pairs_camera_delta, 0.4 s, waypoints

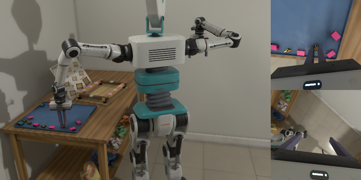R 482 -266 2077, 3 93 38, 97 -12 23, 128. L -457 227 1719, 2 93 38, 100 -3 1, 14. Base. Camera 1623, -3 -93 -38

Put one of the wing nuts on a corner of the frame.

L: position x=+1 y=-21 z=-7 rotation rx=+0.0 ry=+0.1 rz=+0.0 grip=-13 | base forward=+0 left=+0 turn_left=+0.0
